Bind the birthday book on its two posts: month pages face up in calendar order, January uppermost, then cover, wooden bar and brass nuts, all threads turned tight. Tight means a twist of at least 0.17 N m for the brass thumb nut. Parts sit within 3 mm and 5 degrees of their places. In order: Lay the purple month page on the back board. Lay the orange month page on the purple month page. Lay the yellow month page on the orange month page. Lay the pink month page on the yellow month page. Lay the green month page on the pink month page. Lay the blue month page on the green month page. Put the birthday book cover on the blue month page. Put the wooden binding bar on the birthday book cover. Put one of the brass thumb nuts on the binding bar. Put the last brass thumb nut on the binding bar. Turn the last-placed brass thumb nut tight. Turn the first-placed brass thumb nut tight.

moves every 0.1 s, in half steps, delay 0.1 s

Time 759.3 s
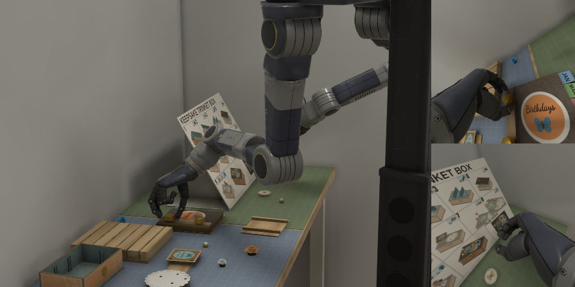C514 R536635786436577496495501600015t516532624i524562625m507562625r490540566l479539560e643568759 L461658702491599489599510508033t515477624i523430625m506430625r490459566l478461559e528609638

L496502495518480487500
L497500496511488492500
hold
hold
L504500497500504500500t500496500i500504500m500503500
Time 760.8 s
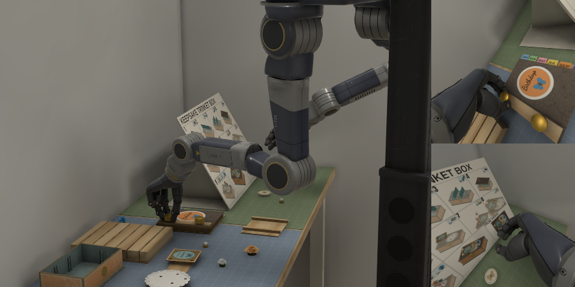C514 R536635786436577496495501600015t516532624i524562625m507562625r490540566l479539560e643568759 L462660702500600499555499417015t516467624i524437625m505437624r490460562l479460556e532610629

L498498499500586500500t500484495i499510497m500507498r500500497l500500498
L498498499500594500500t499487496i499508497m500506498l500500498
L498498499501602498500t499490497i499507498m500505498r500499497l500499498e412478542
L498498499501608498500t499492498i499505499m500503499l500499498
L499500497500608500500t499493498r500499498
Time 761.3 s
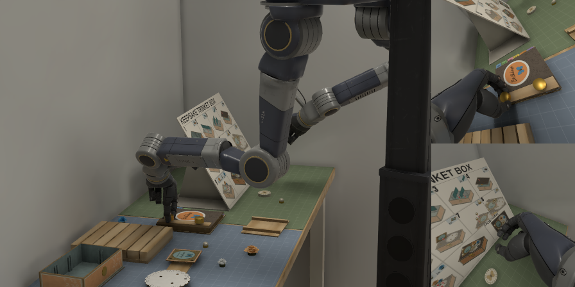C514 R536635786436577496495501600015t516532624i524562625m507562625r490540566l479539560e643568759 L461660702500600500471500404017t516468624i524437625m506436625r490459558l478460553e512605640

L501498498500608500500m500503499r500499498l500499499
L501498498498606499500t499494498i499504498m500502499
L500498496498572499500t499494499i499503499r500499500
Lt499493498i499504499
Lm500503499
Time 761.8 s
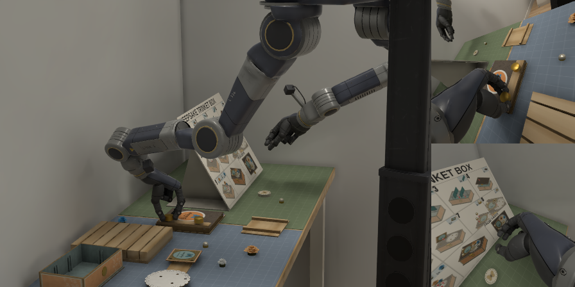C514 R535635786436577496495501600015t516532624i524562625m507562625r490540566l479539560e643568759 L461660702500600500410500457018t515469624i524437625m506436625r490458557l478459551e494594650

Lt500494498
hold
L501498498500502500500
hold
R499500497500498500500
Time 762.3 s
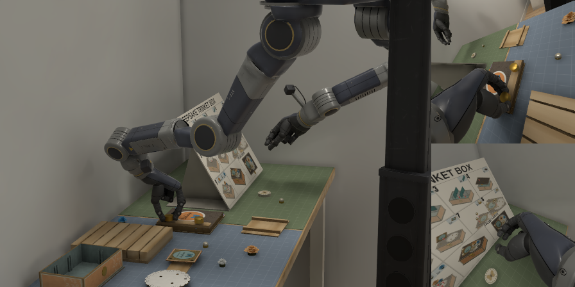C514 R536635786436577496495501600015t516532624i524562625m507562625r490540566l479539560e643568759 L461660702501600500410500457018t515469624i524437626m506436625r490458557l478459551e494593650

R495502488503492499500
R487506477505484496500e496512495
R478512464507474495500e493520492
R470516453512462495500e491522491
R464520439516454495500e488528489
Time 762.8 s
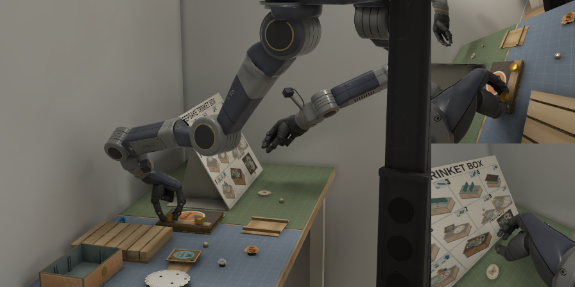C514 R532637780439579489479497598015t516532624i524562625m507562625r490540566l479539560e642572757 L461660702500600500410500457018t515469624i524437626m506436625r490458557l478459551e494593650

R461520428522446496500e487532486
R458520420526440498500e486534484
R458516412530436502500e483536480 Lt499493498r499499499
R459512406535434507500e483538477
R461508405537436511500e481538476
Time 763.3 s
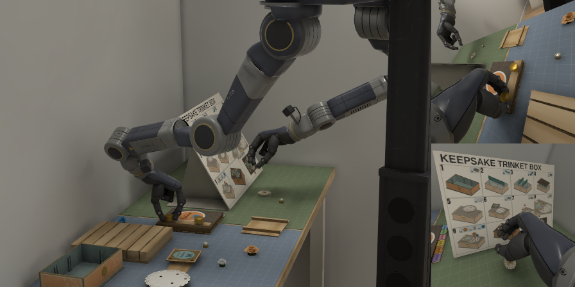C514 R519643755451584478427473563015t516532624i524562625m507562625r490540566l479539560e638582752 L461660702500600500410500457018t515469624i524437626m506436625r490457556l478459551e494593650

R462504408539440516500
R468498411539442520500
R474496416538448522500
R476492424535456523500e482526479
R480490435531464523500e481520485
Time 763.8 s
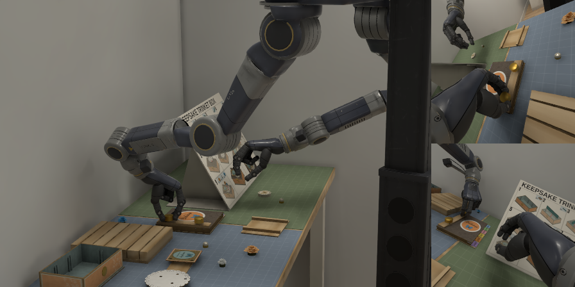C514 R511643734447583482415448510015t516532624i524562625m507562625r490540566l479539560e633590745 L461660702500600500410500457018t515469624i524437626m506436625r490457556l478459551e494593650

R486490445525470522500e484518487
R492494460518478516500
R495494475512486511500
R498496487506494505500
hold
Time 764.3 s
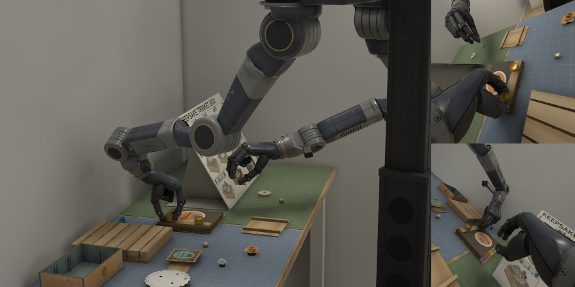C514 R507641723438577484426436482015t516532624i524562625m507562625r490540566l479539560e631594742 L461660702500600500410500457018t515469624i524437626m506436625r490457556l478459551e494593650

hold
hold
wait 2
R502500501
hold
hold
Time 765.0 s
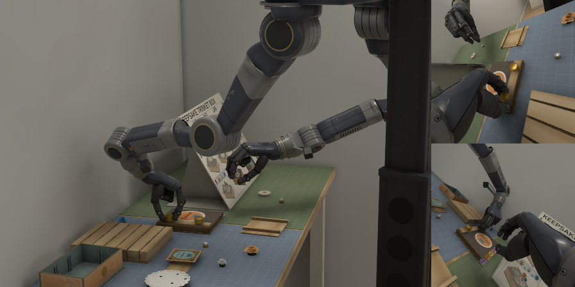C514 R507641723438577484426436482015t516532624i524562625m507562625r490540566l479539560e631594742 L461660702500600500410500457018t515469624i524437626m506436625r490457556l478459551e494593650

hold
R463512489t499503500i500496500m500496500 L501498498499496502500t500497499i499502499m500502499
R423524480 L501498498499486502500t501500500i500501500m500501500
R415536476t500503500i500496500m500496500 L499498497500450500500t500501500i500498500m500498500
R430546479t500503500i500496500m500496500 L499496497502412501500t500502500i500497500m500497500
R456550484i500496500m500496500 L501496494502396501500
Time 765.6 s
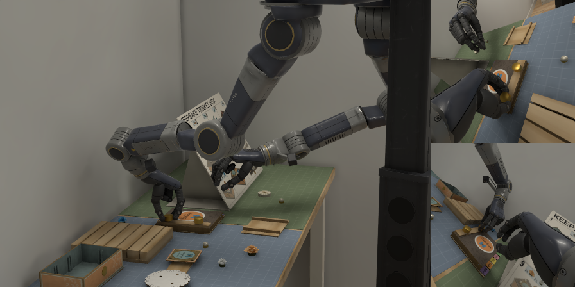C514 R492648720438577484425436482008t515535624i524558625m507557625r490540566l479539560e614602739 L460660702500600499424499435021t515471624i524435626m506434625r490457556l478459551e503600644

R482548491t500503500i500495500m500495500 L503496495500394500500m500499500
R496530498t500503500i500495500m500495500 L504498497500394500500m500501500
R500510500t500503500i500496500 L503498499499396502500
Rt500503500 L502498501499402502500
Rt500503500 L502498501502410501500m500502499
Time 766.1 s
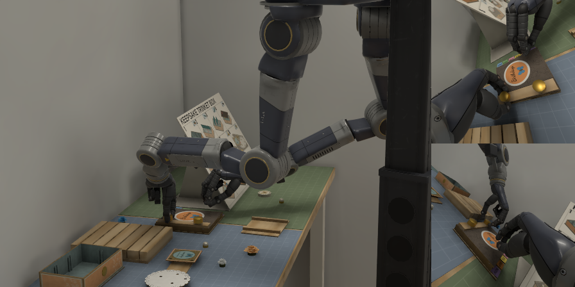C514 R488656718438577484426436482000t515539624i524551625m507551625r490540566l479539560e610605734 L461659701500600499514499401024t515472624i524433626m506433625r490457556l478459551e527609632

Rt500504500 L503500499502416501500
Rt500502499i499498499m499498499 L503500499500422500500
Rt501509497i498495498m499495498r500500498l500501498 L503498499500424500500m500501500
Rt500506498i499496499m499496499r500500497l501500497 L502500501500422500500
Rt500503499i500498499m500498499l501500497 L502500501500422500500
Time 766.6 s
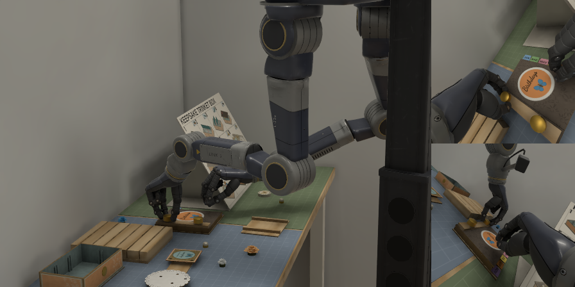C514 R488656718438577484426436482000t515542624i523550625m506550625r490540565l479539559e610605734 L461659701501600499579499439024t515472624i524433626m506434625r490457556l478459551e533610627

Rr500500497l500500497 L500498500502418501500
Rr500500497 L500498500499408502500
Rr500501498l500501499 L500498500499406502500
Ri499498500l500501499 L500496500501438503500
Li500499500r500500501
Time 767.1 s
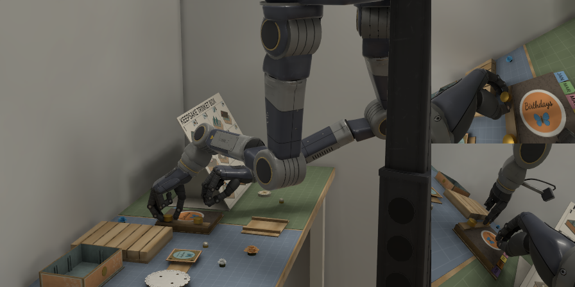C514 R488656718438577484426436482000t515541624i524550625m506550625r491541561l479540555e610605734 L461659702500600500599500514023t515472624i524434626m506434625r490457556l478459551e527609637

Lm500499500
hold
hold
Lt500501500r500502503l500501501
Lr500501503l501502505
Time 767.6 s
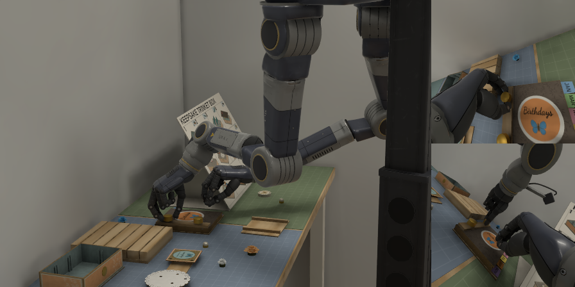C514 R488656718438577484426436482000t515541624i524550625m506550625r491541561l479540555e610605734 L461659702499600500598501518024t515472624i524433626m506433625r490457557l478459551e527609637

L502500501r501503504l501502505
L503500499t500501501r501503504l500501503
Lr500502503l500500502
Lr500500502
Ll501500502
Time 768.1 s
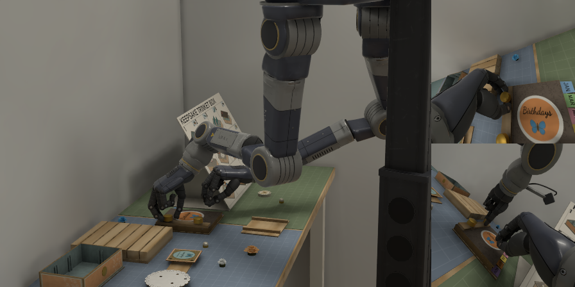C514 R488656718438577484426436482000t515541624i524550625m506550625r491541561l479540555e610605734 L461659702499600500598501518026t515474625i524433626m506433625r490461564l478461557e527609637

R496506498 Lr500499501
R487518495 Lr500499501l500500502
R485526494 Lr500499501l500500501
R493524496 Lr500500501
R501524498
